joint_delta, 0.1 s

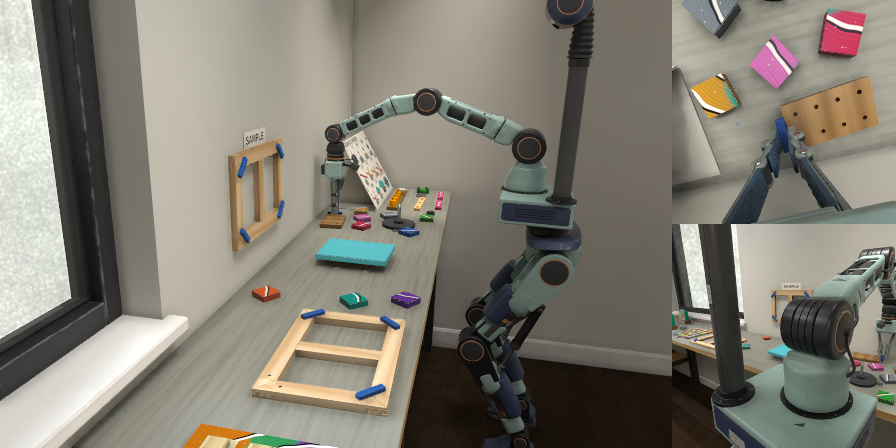R joints -1 63 1 53 -1 64 -6, 696 16 836, 0 1 -100, -13 99 1, 13. Torso joints 333. Base. Camera 20 1901 1362, 32 -90 -28, -94 -34 1

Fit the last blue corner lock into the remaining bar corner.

R500482500498500519500494 B500500500
